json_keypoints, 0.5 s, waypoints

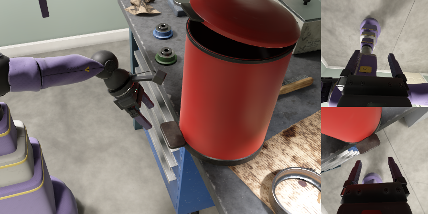R 468 -375 140, 51 -20 -83, -37 -93 -1, 63. L 272 -54 299, 0 0 -100, 0 -100 0, 68. Camera 292 -980 773, 24 68 -69, 95 -31 2
{"right": {"points": [406.7, -351.6, 240.1, 483.6, -336.4, 140.2, 453.1, -414.0, 139.7]}, "left": {"points": [272.2, -54.0, 419.0, 271.9, -97.7, 298.9, 271.9, -9.7, 299.1]}}

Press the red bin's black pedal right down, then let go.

{"right": {"points": [392.8, -351.9, 247.1, 469.4, -334.7, 146.4, 437.4, -416.0, 146.1]}, "left": {"points": [273.2, -53.9, 418.6, 273.0, -97.5, 298.5, 273.0, -9.5, 298.7]}}
